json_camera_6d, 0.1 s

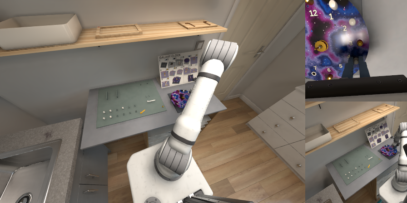R 355 -22 881, 1 64 77, 96 -22 18, 12. Base. Head -21 50. Camera 705, 0 -65 -76
{"arm": {"position": [0.355, -0.022, 0.881], "rotation": [-0.285, -0.736, 0.614, 0.959, -0.222, 0.178], "gripper": 0.012}, "base": [0.000, 0.000, 0.000], "head": [-0.372, 0.869]}

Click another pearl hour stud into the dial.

{"arm": {"position": [0.354, -0.020, 0.884], "rotation": [-0.285, -0.736, 0.614, 0.959, -0.222, 0.179], "gripper": 0.000}, "base": [0.000, 0.000, 0.000], "head": [-0.371, 0.869]}
